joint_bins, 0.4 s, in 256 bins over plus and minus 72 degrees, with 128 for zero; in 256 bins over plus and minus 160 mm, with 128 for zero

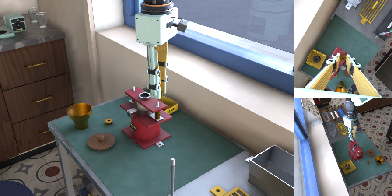R joints 49 41 87 -1 52 -167, 589 -658 217, 0 -1 -100, -89 -46 1, 27. Torso joints 163. Base. Camera 67 -1357 677, 49 72 -49, 82 -57 -2

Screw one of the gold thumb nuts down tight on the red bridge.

128 130 131 128 123 122 1 128 128 128 128
